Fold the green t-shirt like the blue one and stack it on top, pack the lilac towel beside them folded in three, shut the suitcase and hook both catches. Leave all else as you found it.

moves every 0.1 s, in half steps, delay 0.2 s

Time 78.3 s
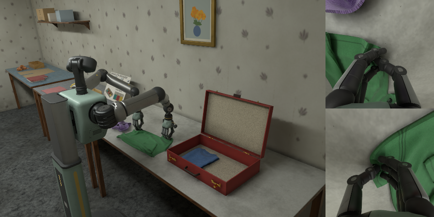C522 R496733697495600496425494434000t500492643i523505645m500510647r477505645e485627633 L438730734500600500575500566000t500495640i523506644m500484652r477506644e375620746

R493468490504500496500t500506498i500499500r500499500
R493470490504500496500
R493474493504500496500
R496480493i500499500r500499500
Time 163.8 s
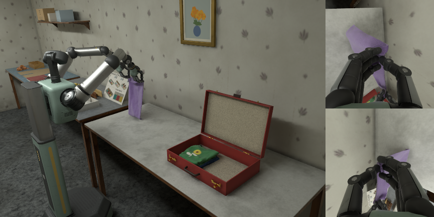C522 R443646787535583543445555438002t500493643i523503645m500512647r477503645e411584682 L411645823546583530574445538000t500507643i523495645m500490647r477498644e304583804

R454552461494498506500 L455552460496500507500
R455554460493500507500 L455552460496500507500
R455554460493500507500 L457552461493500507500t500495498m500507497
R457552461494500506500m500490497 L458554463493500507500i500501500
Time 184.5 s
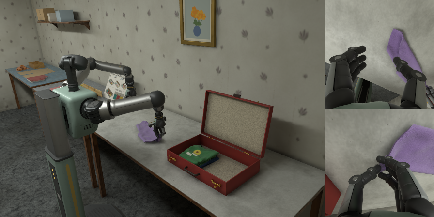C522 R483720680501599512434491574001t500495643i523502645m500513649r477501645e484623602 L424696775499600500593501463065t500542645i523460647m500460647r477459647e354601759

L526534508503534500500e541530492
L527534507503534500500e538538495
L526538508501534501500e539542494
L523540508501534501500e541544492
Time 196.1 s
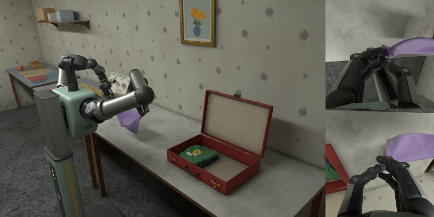C522 R458667661495595530432475569001t500495643i523502645m500513649r477502645e472606566 L390666738530595492561475425001t500507643i523498645m500489648r477499644e298605766

R504514504 L506514506e506496500
R510524510500502497500 L510524510501500501500e516500504
R516534512499502496500 L514534514503500503500
R522542518497500497500 L522542518504498501500
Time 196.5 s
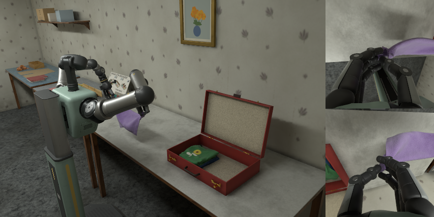C522 R459668662495595530432474569001t500495643i523502645m500513649r477502645e472606567 L391668739530595492561475425001t500507643i523498645m500489648r477499644e299604766

R526546522497500497500 L526546522504498501500
R529546525e512504534 L529546525503500503500
R530544526497502497500 L530546526503500503500
R530542526 L530544526
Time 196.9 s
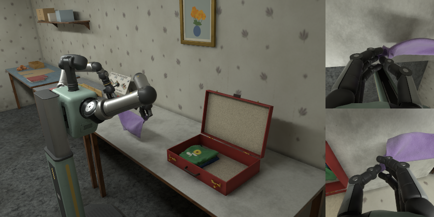C522 R465678667497596528432478570001t500495643i523502645m500513649r477502645e476607574 L396678744527596494562478425001t500507643i523498645m500489648r477499644e307606768

R532542528497500497500 L532542528501498501500
R533542529 L533540529503498503500
R535540530497500497500 L535540530
R535538530 L536540532504500501500e544506503
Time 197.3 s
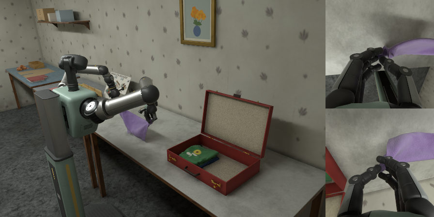C522 R472688673499597526432480571001t500495643i523502645m500513649r477502645e479609582 L403688750525597495563480425001t500507643i523498645m500489648r477499644e315609770

R536538532497502497500 L535538530503500503500e547504500
R536538532e508506549 L536538532
R535538530497500497500 L536538532503500503500
R535538530 L535538530
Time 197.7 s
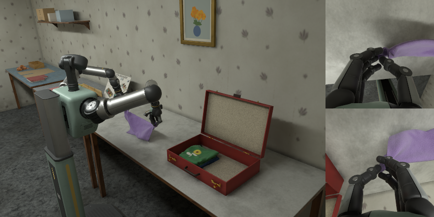C522 R479696680500597524432482572001t500495643i523502645m500513649r477502645e480611590 L410696756524597497563482425001t500507643i523498645m500489648r477499644e322610771

R535538530497502497500 L535540530503498503500
R536536532 L536540529
R536536532497500497500 L536538529503500500500
R535538530 L535538530504500501500
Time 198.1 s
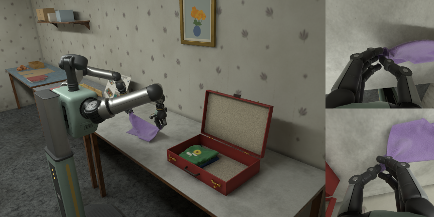C522 R488706688501598521433485572001t500495643i523502645m500513649r477502645e482614602 L420706765521598499564485425001t500507643i523498645m500489648r477499644e335614771

R535536530497500497500 L535538530503500503500
R535536530 L535538530503498503500
R535536530497502497500e495520554 L535538530503498503500
R535536530e493518557 L535538528
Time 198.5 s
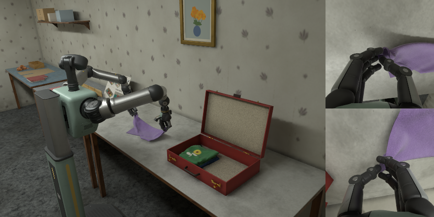C522 R496714695502598519432488573001t500495643i523502645m500513649r477502645e482619613 L428715772519598500564488425001t500507643i523498645m500489648r477499644e345619769

R535534530497500497500 L535538528501500501500
R530530526 L530534526503500503500
R523524522 L524526521
R517516514500500497500 L517518514503500500500
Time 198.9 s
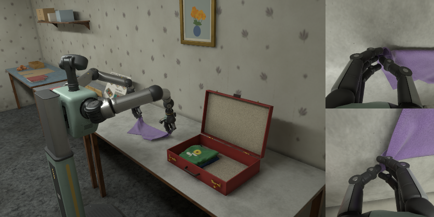C522 R504723702503599517432490573001t500495643i523502645m500513649r477502645e480623624 L435724778517599501565490425001t500507643i523498645m500489648r477499644e356624767

R511510508 L510512510i500501500
R504504504 L504504504
L500500500
Lt500494498
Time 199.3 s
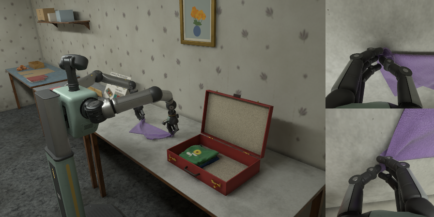C522 R507726705504599516432491573001t500495643i523502645m500513649r477502645e480625628 L439727782516599502565491425001t500507643i523499645m500489648r477499644e360626765

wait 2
Lt500499499i500495501m500506497r500496501
Lt500515502i500480503m500491499r500480503
Lt500531502i500465502m500477499r500472503
Lt500533501i500472501m500471499r500470501
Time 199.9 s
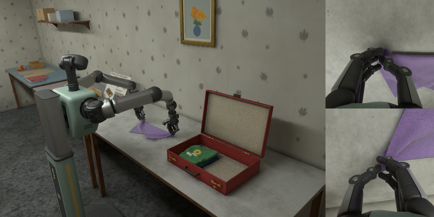C522 R508727705504599516432491573001t500495643i523502645m500513649r477502645e480625628 L439728782516599503565491425001t500507643i523499645m500489648r477498645e360626765

Lt500525500i500477499r500478499
Li500487499m500488499r500484499
hold
hold
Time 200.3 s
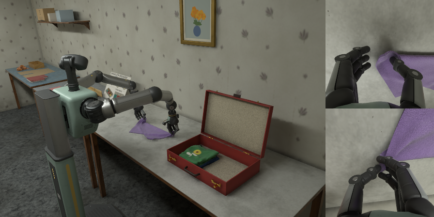C522 R508727705504599516432491573001t500495643i523502645m500513649r477502645e480625628 L439728782516599503565491425055t500536645i523467647m500464647r477468647e360626765

hold
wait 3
L497498500
L494496503
L493490504
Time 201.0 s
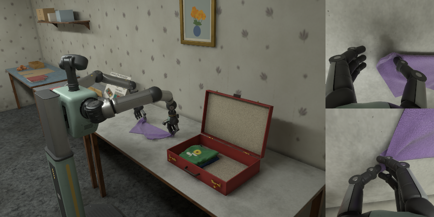C522 R508727705504599516432491573001t500495643i523502645m500513649r477502645e480625628 L439728782516599503565491425065t500542645i523459646m500460647r477459646e360626765

L492486506
L490478507
L489468509
L492470506
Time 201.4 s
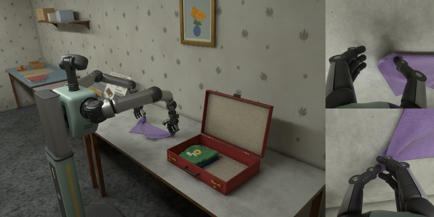C522 R508727705504599516432491573001t500495643i523502645m500513649r477502645e480625628 L438726783516599503565491425065t500542645i523459646m500460647r477459646e358625766

L496484501
hold
hold
hold
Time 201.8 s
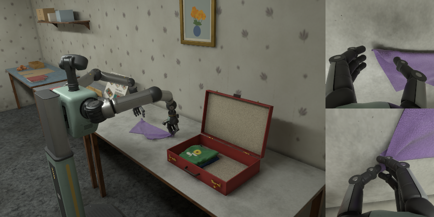C522 R508726705504599516432491573001t500495643i523502645m500513649r477502645e480625628 L437721785517599503565491425065t500542645i523459646m500459647r477459646e357623766

hold
hold
L498492490499494501500
L500486483500488503500
L502480472499484504500
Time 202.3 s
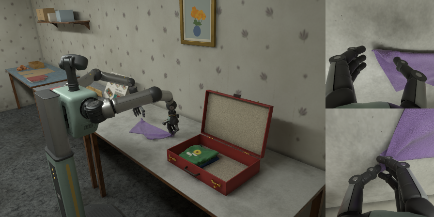C522 R508727705504599516432491573001t500495643i523502645m500513649r477502645e480625628 L437721785516599503566491425065t500542645i523459646m500459647r477459646e357623766

L505474463497480503500
L506468456496472504500
L505466449496468507500
L507466443495466509500
